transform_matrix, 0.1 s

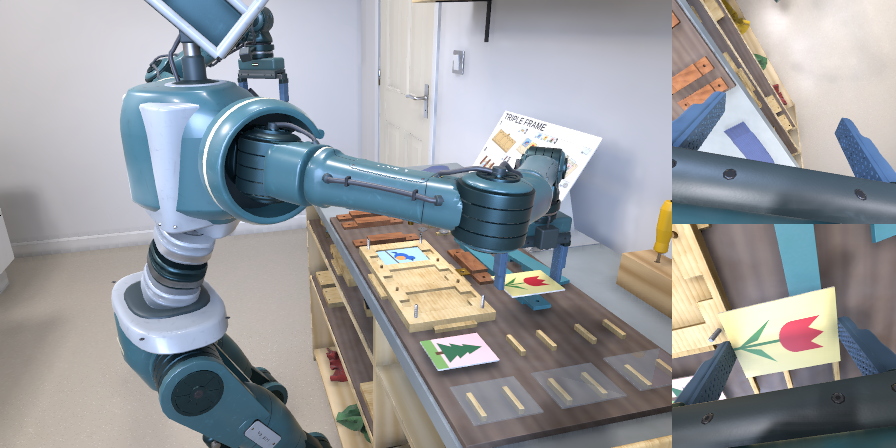R 476 -366 83, 0 1 -100, 94 -34 0, 101. L 302 331 325, 0 -1 -100, -47 88 -1, 110. Base. Camera -243 -872 515, 49 79 -36, 84 -54 -2
right matrix: 0.343 0.939 0.002 0.476 0.939 -0.343 0.012 -0.366 0.012 -0.002 -1.000 0.083; gripper: 0.101
left matrix: -0.881 -0.473 -0.005 0.302 -0.473 0.881 -0.012 0.331 0.010 -0.008 -1.000 0.325; gripper: 0.110
base: 0.000 0.000 0.000

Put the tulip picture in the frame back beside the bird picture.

right matrix: 0.343 0.939 -0.005 0.458 0.939 -0.343 0.023 -0.318 0.020 -0.013 -1.000 0.084; gripper: 0.091
left matrix: -0.881 -0.473 -0.004 0.302 -0.473 0.881 -0.012 0.331 0.009 -0.009 -1.000 0.326
